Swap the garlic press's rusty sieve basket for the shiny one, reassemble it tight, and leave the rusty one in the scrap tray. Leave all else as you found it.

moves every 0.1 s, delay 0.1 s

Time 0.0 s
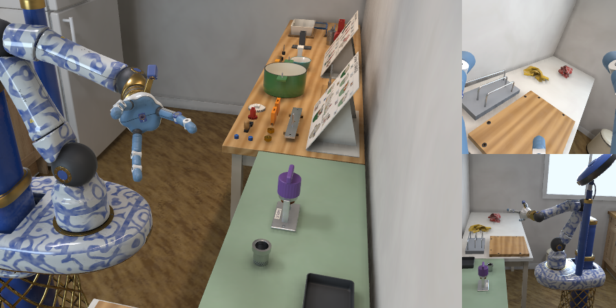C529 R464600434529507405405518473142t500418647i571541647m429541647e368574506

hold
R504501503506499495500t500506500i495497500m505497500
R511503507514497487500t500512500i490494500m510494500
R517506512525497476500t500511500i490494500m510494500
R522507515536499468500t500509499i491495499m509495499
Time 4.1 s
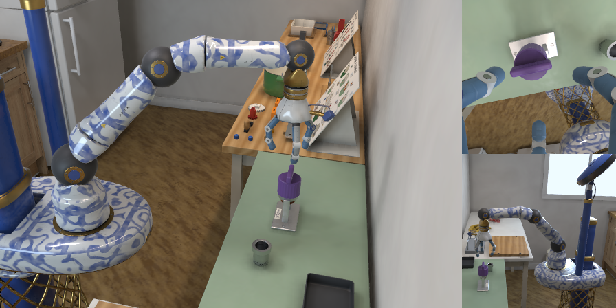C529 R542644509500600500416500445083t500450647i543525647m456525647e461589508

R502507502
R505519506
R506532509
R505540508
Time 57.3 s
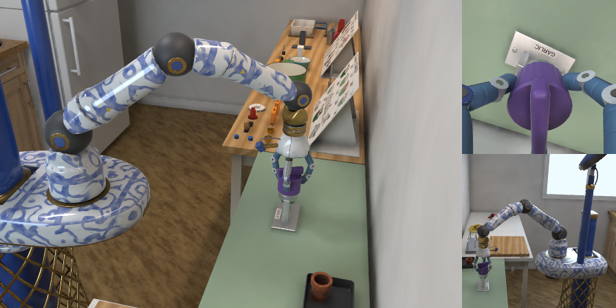C529 R544670512500600500541500591055t500465645i531518645m469518646e472576492

R501500501500555499500
R502500501500554499500
R502500501501554499500
R502500501501555499500
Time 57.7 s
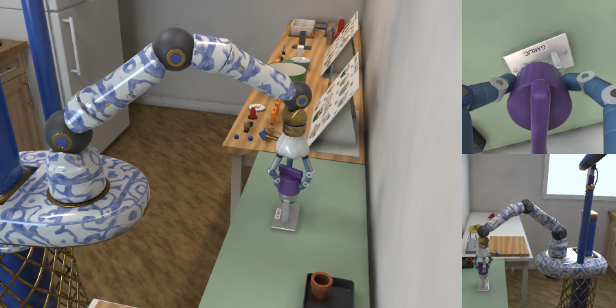C529 R543671512500600500594500534055t500465646i531518645m469518646e471575498

R502500500500555499500
R502500500500555499500
R502500500500555499500
R502500500500554499500
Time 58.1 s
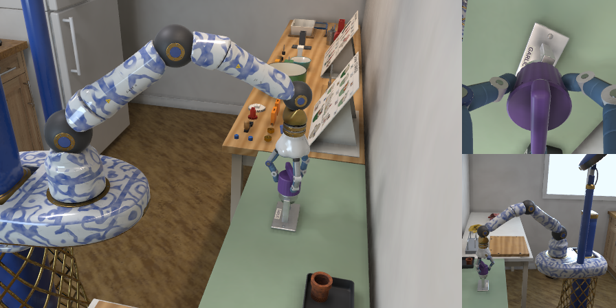C529 R544671512500600500590501456055t500465646i530518645m468518646e470575503

R501500500500555499500
R501500500500555499500
R501500500500555499500
R501500500500554499500
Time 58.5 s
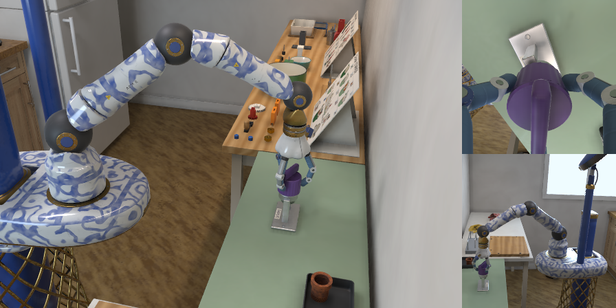C529 R544671512500600501531501405055t500465645i530518645m468518646e470575509

R501500500500555499500
R501500500500555500500t500523491i471483486m531483486
R501500501500555500500t500508498i490494497m511494497
R501500501500552499500t500499500i500500501m500500501
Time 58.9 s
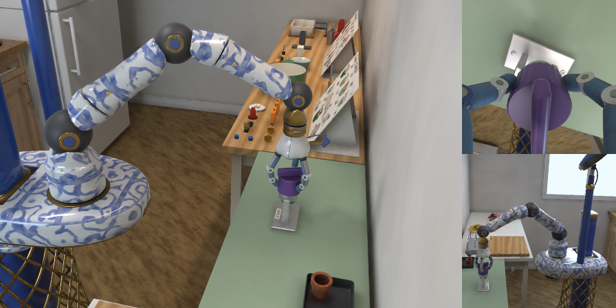C529 R544671512500600501454500411055t500465645i530519646m468518646e469577514

R500500501500533499500t500498500i501500500m499500500
R500500500t500498500i501500500m499499500
Rt500498500i500500499m499500499
Rt500496500i501502499m497501499
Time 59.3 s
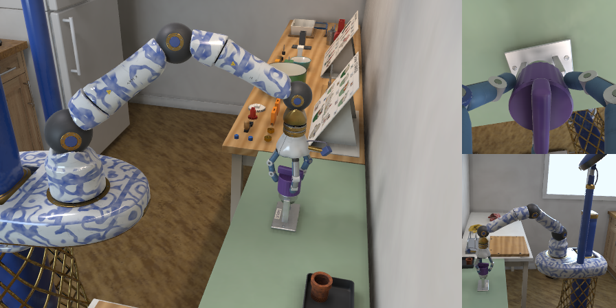C529 R544671512500600500417500444060t500463646i533520646m466520647e469577518

Ri502502500m497501500
R500500500500497500500m498501500
R500499500500487500500
R500499500500474500500t500498500i502500500
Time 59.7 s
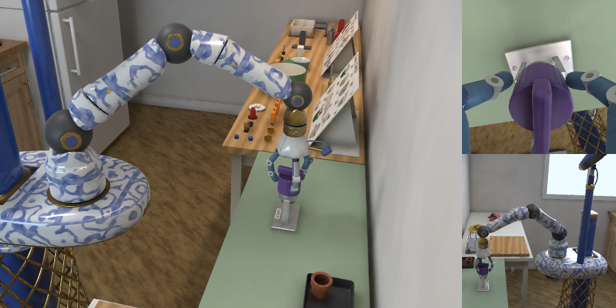C529 R544671512500600500418500442066t500460646i535522646m463521646e469578517

R500500500500459500500t500498501
R500500499499448500500
R499500499499443500500t500499501i501500501m500500501
R499499500499442501500
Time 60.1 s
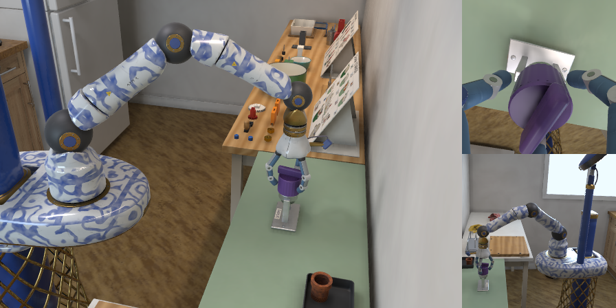C529 R544671512500600500460500408068t500458646i537522646m463521646e469576514

R500499500499443501500
R501499500500443500500
R500500500500443500500
R500500500500443501500
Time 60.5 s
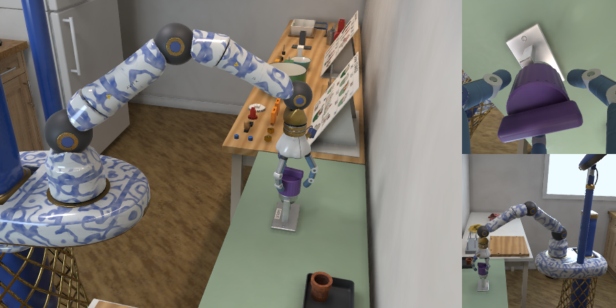C529 R544671512500600500541500409069t500457647i537522647m463521647e470575508

R500500500499443501500
R500500499500443500500
R499499499500442500500
R499500499499443500500
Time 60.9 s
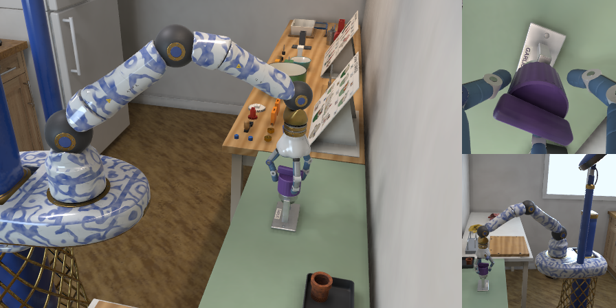C529 R544671512500600500595500469069t500457647i537522647m463521647e470575502

R500500500499443500500
R500500500499443501500
R500499500499443501500e504504483
R500500500500443501500
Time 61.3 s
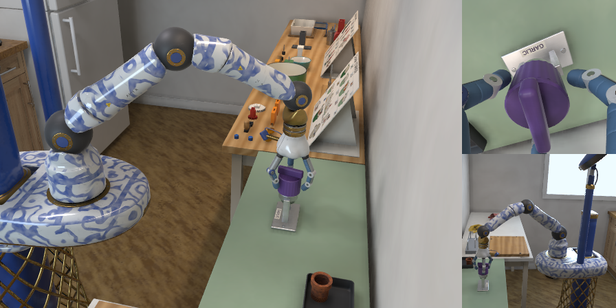C529 R544671512500600500587500550069t500457647i537522647m463521647e471575497

R500500500500443500500
R500500500500443500500
R500500500499443500500
R500500500499443500500
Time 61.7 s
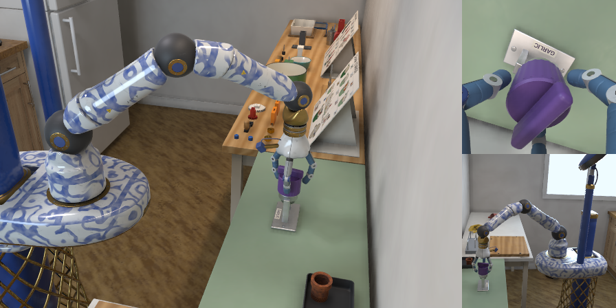C529 R544671512500600500521500598069t500457647i537522647m463521647e472577490

R500499500500443500500
R500499500500443501500
R500500499499442500500
R500500500499448500500
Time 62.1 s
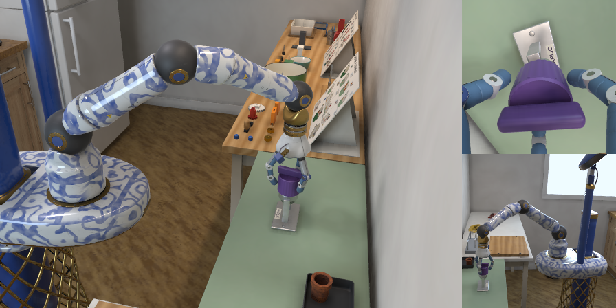C529 R544670512500600500442499581069t500457647i537522647m463521647e473579485

R499500500500461500500
R499500500500475500500t500504500i496498500m504498500
R500500500500486500500t500510500i491495500m509495500
R500499501500492500500t500503499i497498499m503498499
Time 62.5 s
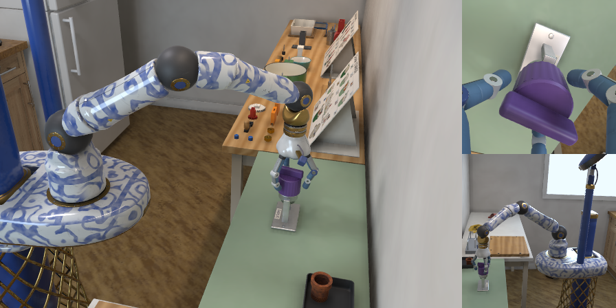C529 R544671512500600500406500535068t500458647i537521647m464521647e474581481

Rt500511497i486492495m514492495
R500500500t500520493i472483488m527485488
Rt500531487i460476477m538478478
Rm537479479
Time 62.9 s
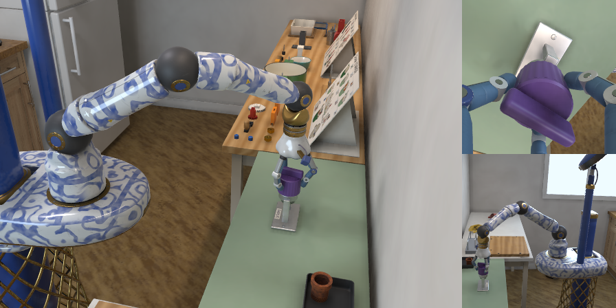C529 R544671512500600500404500528056t500465646i533519646m469517646e474581481

hold
Ri461478478
R500498500t500528488
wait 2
R500498500500523500500
R500498500500546500500
R500498500500557499500
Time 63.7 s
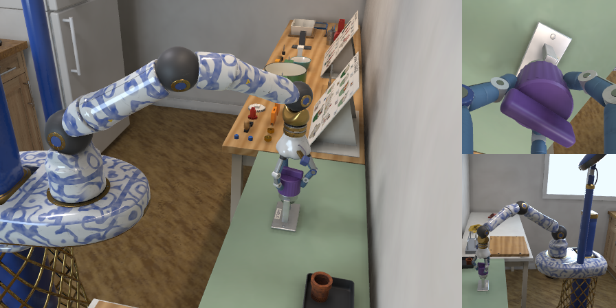C529 R544671512500600500408500539055t500466645i533519646m470517646e474581481

R500498500501557499500
R500498500501557500500
R500498501501557500500
R500498501500557500500
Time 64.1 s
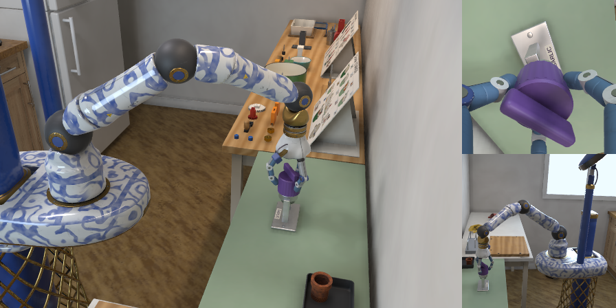C529 R544671512500600501467499594055t500466645i533519646m470517646e473578487

R500498501500557499500
R500498501500557499500
R500498502501557499500i460479478
R501498502501557499500
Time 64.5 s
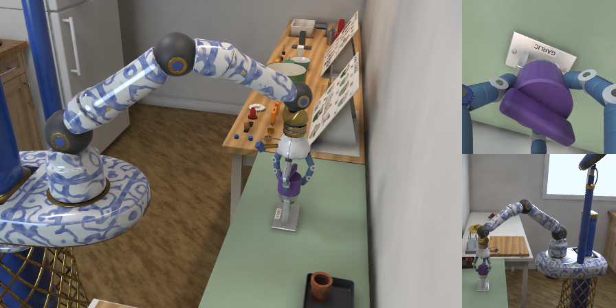C529 R544671512500600500547500588055t500465645i533518646m470517646e472576493

R501497502501557499500
R501497502501557499500
R501497502501558499500i461480478m537482479
R501497502500557499500
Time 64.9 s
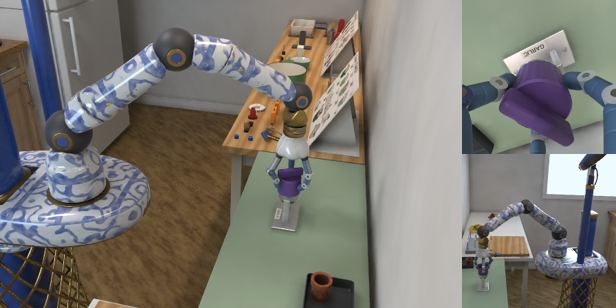C529 R544671512500600500597500525055t500465645i532518646m469516646e471575498

R502497502500556499500
R502497501501556499500
R502497501501557499500
R502497501500557499500
